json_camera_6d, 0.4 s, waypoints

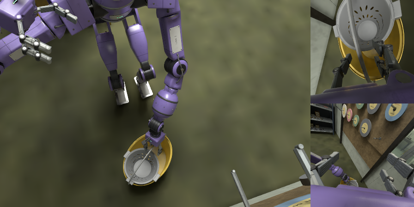R -252 -182 684, 87 46 17, -34 82 -47, 128. L -8 283 1526, -5 68 73, -78 -48 39, 70. Camera 1872, 0 -37 -93
{"right": {"position": [-0.252, -0.182, 0.684], "rotation": [0.351, -0.351, -0.868, -0.339, 0.817, -0.467], "gripper": 0.128}, "left": {"position": [-0.008, 0.283, 1.526], "rotation": [-0.619, 0.553, -0.558, -0.783, -0.484, 0.390], "gripper": 0.070}}

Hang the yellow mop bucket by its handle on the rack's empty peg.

{"right": {"position": [-0.252, -0.182, 0.684], "rotation": [0.351, -0.350, -0.868, -0.339, 0.817, -0.467], "gripper": 0.128}, "left": {"position": [-0.008, 0.283, 1.526], "rotation": [-0.618, 0.551, -0.561, -0.784, -0.486, 0.387], "gripper": 0.030}}
